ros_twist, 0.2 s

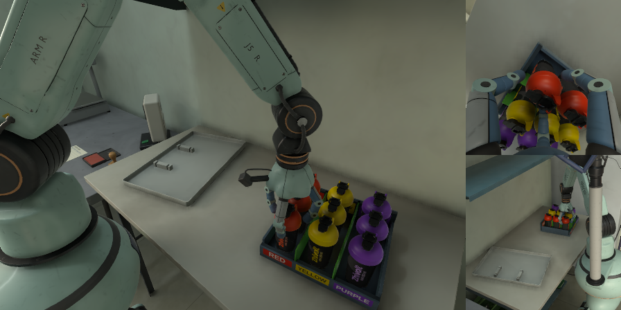R 336 -313 104, 0 0 -100, 97 25 0, 68, tips 0 -41 146, 36 21 146, -37 21 146. Base. Camera -32 -512 516, 62 59 -51, 67 -74 -5

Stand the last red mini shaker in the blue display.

twist: {linear: {x: 0.000, y: 0.000, z: 0.000}, angular: {x: 0.00, y: 0.00, z: 0.00}}
gripper: {position: 0.077}
thumb: {thumb_x: 0.000, thumb_y: 0.000, thumb_z: 0.000}
index: {index_x: 0.000, index_y: 0.000, index_z: 0.000}
middle: {middle_x: 0.000, middle_y: 0.000, middle_z: 0.000}
cmd_vel: {linear: {x: 0.000, y: 0.000}, angular: {z: 0.00}}
